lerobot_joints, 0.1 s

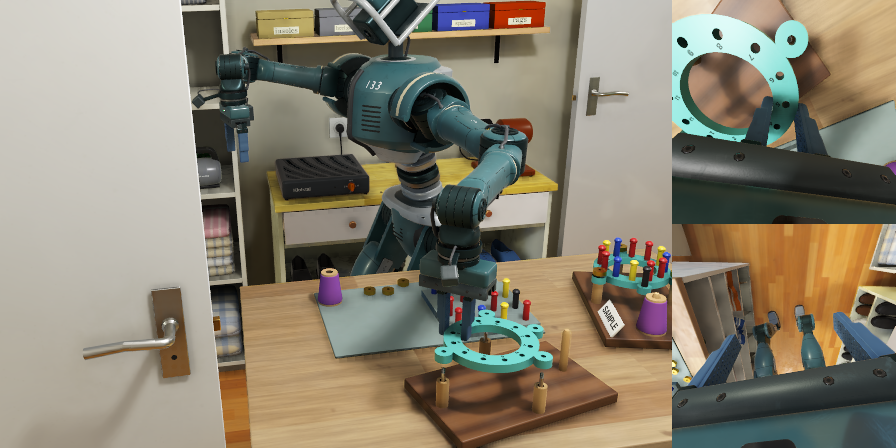R joints 102 27 -87 98 -78 97 -107, 437 -73 240, 0 0 -100, 0 -100 0, 110. L joints 56 86 -55 48 -92 89 -3, 314 738 121, 0 0 -100, 57 -82 0, 27. Torso joints 413. Base. Camera 859 1546 673, -36 -86 -36, -92 40 -3
{"right_j1.pos": 101.8, "right_j2.pos": 26.8, "right_j3.pos": -86.7, "right_j4.pos": 98.3, "right_j5.pos": -78.2, "right_j6.pos": 96.8, "right_j7.pos": -107.4, "right_grip.pos": 100, "left_j1.pos": 55.7, "left_j2.pos": 85.5, "left_j3.pos": -54.8, "left_j4.pos": 48.1, "left_j5.pos": -92.4, "left_j6.pos": 88.8, "left_j7.pos": -3.3, "left_grip.pos": 24, "t1.pos": 413.3, "forward.pos": 0.0, "left.pos": 0.0, "turn_left.pos": 0.0}

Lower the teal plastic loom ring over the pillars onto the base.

{"right_j1.pos": 101.8, "right_j2.pos": 26.8, "right_j3.pos": -86.7, "right_j4.pos": 98.4, "right_j5.pos": -78.2, "right_j6.pos": 96.8, "right_j7.pos": -107.4, "right_grip.pos": 100, "left_j1.pos": 55.5, "left_j2.pos": 85.6, "left_j3.pos": -54.9, "left_j4.pos": 48.3, "left_j5.pos": -92.4, "left_j6.pos": 88.5, "left_j7.pos": -3.1, "left_grip.pos": 0, "t1.pos": 413.3, "forward.pos": 0.0, "left.pos": 0.0, "turn_left.pos": 0.0}
